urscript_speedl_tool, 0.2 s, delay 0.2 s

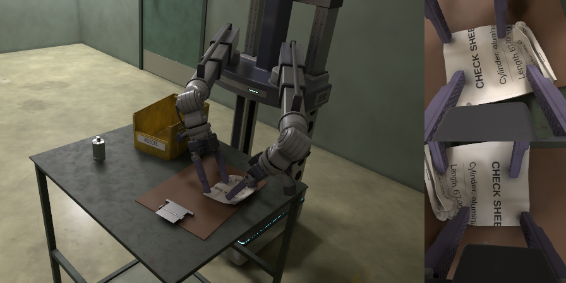R 63 604 874, 37 86 -34, -69 1 -73, 64. L 129 599 848, -40 84 37, 68 0 73, 78. Camera 623, 4 47 88, 100 -9 0

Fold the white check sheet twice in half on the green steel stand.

speedl(in_tool([0.000, 0.000, 0.000, 0.00, 0.00, 0.00]), a=5) # right
rq_move(51) # right
speedl(in_tool([0.000, 0.000, 0.000, 0.00, 0.00, 0.00]), a=5) # left
rq_move(4) # left
